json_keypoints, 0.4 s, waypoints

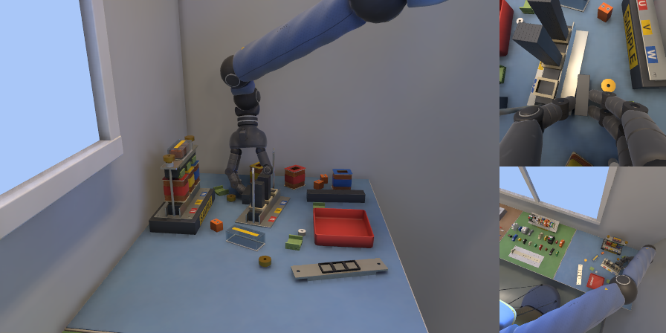R 793 -716 881, -10 38 -92, 99 0 -10, 18, tips 0 -22 176, 15 19 178, -15 19 178. Base. Camera 562 317 1322, 20 -92 -34, -98 -21 -1
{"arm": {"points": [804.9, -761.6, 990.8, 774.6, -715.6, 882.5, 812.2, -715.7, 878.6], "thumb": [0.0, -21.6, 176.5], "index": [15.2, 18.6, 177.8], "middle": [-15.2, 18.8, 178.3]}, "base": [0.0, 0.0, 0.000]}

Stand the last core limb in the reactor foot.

{"arm": {"points": [807.0, -761.9, 1011.2, 784.8, -715.8, 902.1, 806.1, -715.8, 899.9], "thumb": [0.0, -0.7, 167.4], "index": [15.2, 2.2, 171.1], "middle": [-15.2, 1.0, 171.0]}, "base": [0.0, 0.1, 0.000]}
